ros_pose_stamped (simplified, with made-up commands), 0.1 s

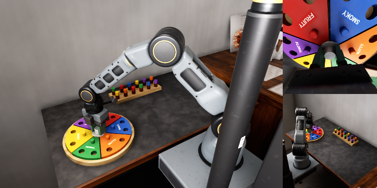R 410 347 49, 0 0 -100, -87 -49 0, 31. Base. Camera -251 493 621, 75 -41 -53, -50 -87 -3
pose: {position: {x: 0.4096, y: 0.3473, z: 0.0494}, orientation: {x: 0.862, y: -0.507, z: 0.000, w: 0.001}}
gripper: {position: 0.0312}
base: {forward: 0.0000, left: 0.0000, turn_left: 0.000}

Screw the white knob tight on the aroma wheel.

pose: {position: {x: 0.4097, y: 0.3489, z: 0.0493}, orientation: {x: 0.716, y: -0.698, z: 0.000, w: 0.001}}
gripper: {position: 0.0271}
base: {forward: 0.0002, left: 0.0000, turn_left: 0.000}
